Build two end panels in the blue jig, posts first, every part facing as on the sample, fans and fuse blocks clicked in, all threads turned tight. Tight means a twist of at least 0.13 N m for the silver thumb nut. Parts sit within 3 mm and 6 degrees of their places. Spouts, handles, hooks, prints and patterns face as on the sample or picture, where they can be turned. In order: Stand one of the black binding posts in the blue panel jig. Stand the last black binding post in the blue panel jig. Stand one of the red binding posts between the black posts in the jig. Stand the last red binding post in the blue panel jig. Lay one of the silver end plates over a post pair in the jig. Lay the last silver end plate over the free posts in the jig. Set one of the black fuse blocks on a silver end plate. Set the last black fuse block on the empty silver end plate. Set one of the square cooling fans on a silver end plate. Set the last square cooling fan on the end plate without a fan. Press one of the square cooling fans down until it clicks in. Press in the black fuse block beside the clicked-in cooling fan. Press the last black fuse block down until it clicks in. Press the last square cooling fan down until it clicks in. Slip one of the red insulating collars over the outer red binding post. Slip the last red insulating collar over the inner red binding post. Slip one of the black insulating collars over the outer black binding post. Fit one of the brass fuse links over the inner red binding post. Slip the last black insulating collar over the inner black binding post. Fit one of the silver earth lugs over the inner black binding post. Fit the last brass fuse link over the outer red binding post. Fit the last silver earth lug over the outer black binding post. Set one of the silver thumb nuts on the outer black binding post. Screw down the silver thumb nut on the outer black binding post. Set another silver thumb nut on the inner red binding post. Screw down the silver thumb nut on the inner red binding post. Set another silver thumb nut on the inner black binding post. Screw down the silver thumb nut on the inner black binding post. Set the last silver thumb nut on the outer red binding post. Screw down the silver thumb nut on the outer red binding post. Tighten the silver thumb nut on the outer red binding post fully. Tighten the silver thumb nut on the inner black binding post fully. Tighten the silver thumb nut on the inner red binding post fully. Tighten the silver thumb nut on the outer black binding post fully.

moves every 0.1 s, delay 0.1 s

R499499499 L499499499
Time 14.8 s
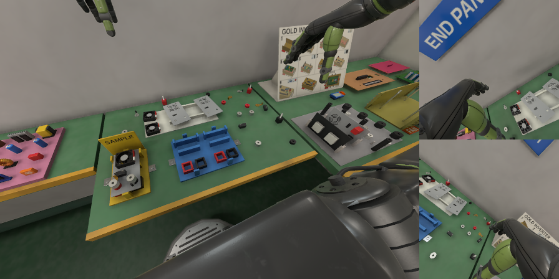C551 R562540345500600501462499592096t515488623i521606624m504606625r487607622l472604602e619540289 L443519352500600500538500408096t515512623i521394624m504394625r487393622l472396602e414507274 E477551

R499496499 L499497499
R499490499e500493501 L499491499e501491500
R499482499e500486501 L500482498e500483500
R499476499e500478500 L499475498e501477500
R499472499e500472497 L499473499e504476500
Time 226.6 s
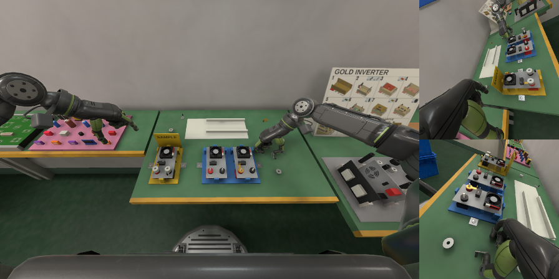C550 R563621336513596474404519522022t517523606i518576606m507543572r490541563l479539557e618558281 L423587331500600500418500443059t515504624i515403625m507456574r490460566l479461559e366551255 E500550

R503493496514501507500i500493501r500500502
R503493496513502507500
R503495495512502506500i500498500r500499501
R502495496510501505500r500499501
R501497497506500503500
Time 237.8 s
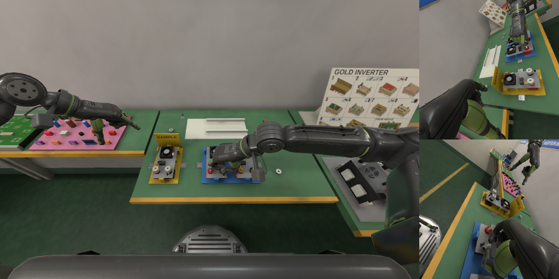C549 R511614313499600500404499526005t518532607i519560608m507544565r490542558l478541552e609559293 L423587331500600500418500443071t515512623i515395624m507456574r490460566l479461559e367551256 E500550

Rt501500500i500499500 L509503513500488500500i500516500
Rt500498500i500502500 L514506520500482500500t500487501i500515497
R502497499t500495500i500505500 L518508524500477500500t500490496i500514487
R503488500t499494500i499508500m500500502r500500502l500500502e504489499 L519509526501475500500t500489490i501512484
R508478502501501500500i499506500m500499505r500499505l500500503e508486495 L519509527501474501500t500487483i501510487
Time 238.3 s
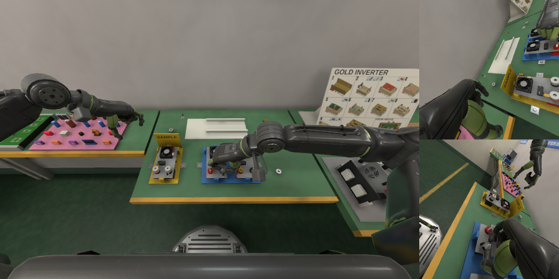C549 R511612313499600500404499526012t518528607i519564608m507544565r490542558l478541553e609558292 L430592342500600499442500418040t516493621i515420614m507456574r490460566l479461559e369553265 E500550

R525474507501504500500i499503500m500500506r500500504l500499503e518484482 L518508527501474500500i501510494
R542475512500507500500m500500506r500500503l500500503 L519508527500474500500t501489491i501508499
R553476516500508500500m499500505r500500502 L519508527500474500500t501490497
R557479517500509500500r500500502l500500502 L519508527500474501500t500499499i500501499
R557480517500509500500r500500502 L518509527500474501500t499501499i500502499m500500498r500500498l500500499
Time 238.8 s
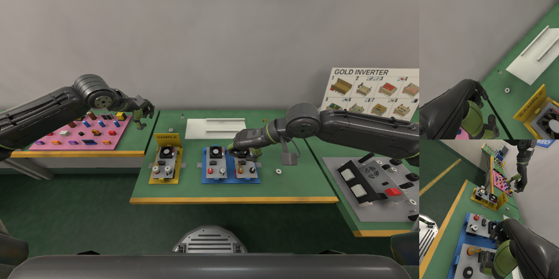C549 R530601319499600501407499536015t517526607i518567608m506544573r490541563l478541557e619552280 L438596356500600499481499402020t517478607i517430608m507456574r490460566l479461559e376555279 E500550

R556481516500509499500m500500501 L518509527501474500500t500499500i500501500m499500500r500500501l500500501
R555481517500509499500l501500501 L517510527501475500500r500500501e532503534
R555481517500509499500r500499501 L517509527501475500500t501496500m500500501r500500501l500500501
R553482516500509499500 L517508527501474500500t500499499i500502499l500500499
R549483515500508499500l500499501 L518509527500474500500m500500498r500500498l501500498
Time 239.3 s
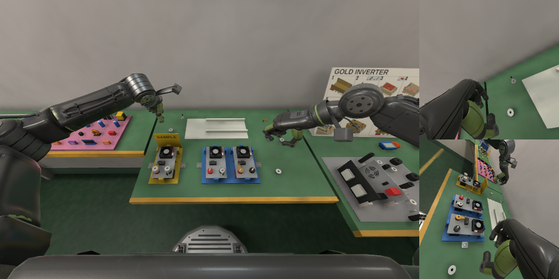C549 R560591328499600501414499552015t517526607i518567608m506543574r490541565l478540558e629550260 L448602371500600500529500404018t517477607i517431608m506456574r490460566l478461560e393558298 E500550

R537487511500506499500r500500501 L517510527500475500500t500500499i500501500m500500501r500500499l501500500
R524491507500504499500 L517511527500475500500t501498500i500499500m500500501r500500501
R510495503l501500500 L516512527500475501500i500498501r500500501l500500501
Rl501500500 L516515526501475501500
R499499499500500500500 L514520523501477500500
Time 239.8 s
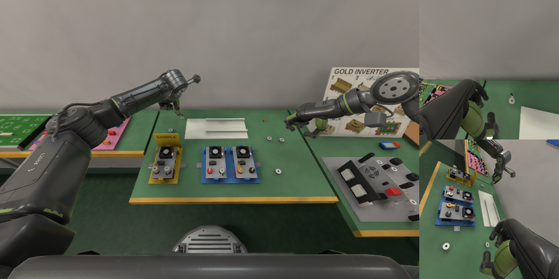C550 R575586332500600501419500558015t517526607i518567608m506543574r490541566l478539559e630549254 L457608386500600499569499428016t517475606i517431608m506456574r490460566l479461560e418561312 E500550

L512523519501481500500
L507520512501488500500
L502516505
L498509501501499500500
hold
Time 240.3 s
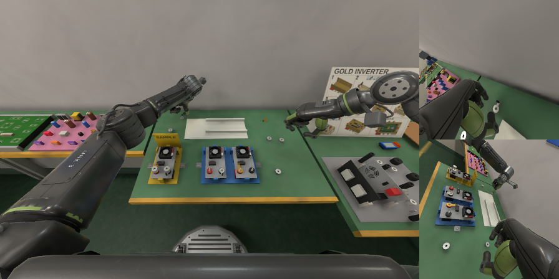C550 R575586332500600501419499558015t517526607i518567608m506543574r490541566l479539559e630549254 L462619393500600499584500446016t517475606i517431608m506456574r490460566l479461560e442564315 E500550

hold
hold
hold
hold
R498499499
R497498499 L498499499
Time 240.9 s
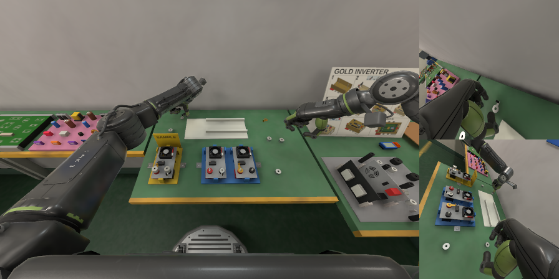C550 R575586332500600501419499558015t517526607i518567608m506543574r490541566l479539559e630549254 L462619394500600499584500446016t517475606i517431608m506456574r490460566l479461560e442565315 E500550

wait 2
R499499499
hold
L497497496500503500500
L493494489500509500500e471498499
L487490482500515500500e452496495
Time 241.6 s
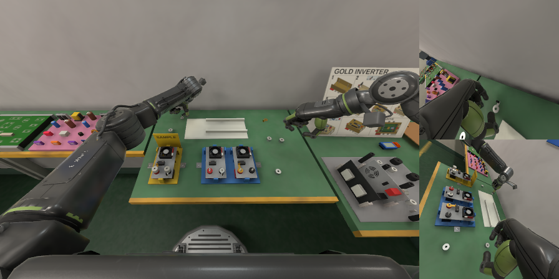C550 R574586332500600501419499558015t517526607i518567608m506543574r490541566l479539559e630549254 L461619393500600499583500445016t517475606i517431608m506456574r490460566l479461560e440565315 E500550

L483486475500521500500
L481485470499526499500
L480483467499529499500
L479482465499530500500
L479482465499531500500
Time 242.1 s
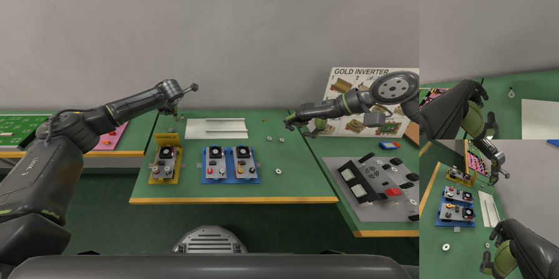C550 R574586332500600501419499558015t517526607i518567608m506543574r490541566l479539559e630549254 L453612380499600500555500417016t517475606i517431608m506456574r490460566l479461560e410563308 E500550

L479481465500531499500e449489464
L478481465500531499500e454489461
L478482466499531500500e459490459
L478482466499532500500e464490458
L479482466500531499500e469489458
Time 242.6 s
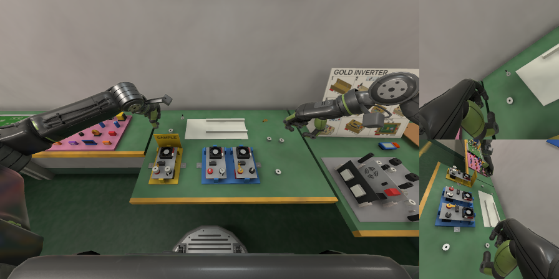C549 R574587332500600501419499558015t517526607i518567608m506543574r490541566l479539559e630549255 L442603362499600500501500400016t517475606i517431608m506456574r490460566l479461560e383558288 E500550

Re499500500 L479481466500531499500
L478481466499531499500
L478480467499531499500
L479483467500530499500
L481483468500529499500
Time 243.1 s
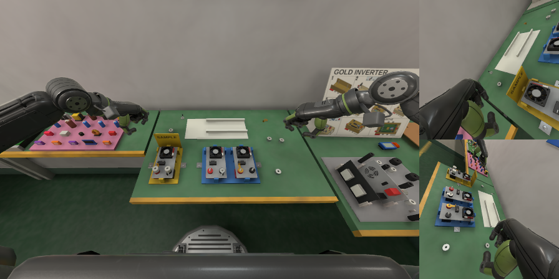C549 R574586332500600501419499558015t517526607i518567608m506543574r490541566l479539559e630549255 L430594344499600500447499415016t517475606i517431608m506456574r490460566l479461560e370553266 E500550

L484485473499524500500
L487488481499518500500
L492493489499511500500
L497497495
L499499499500501500500
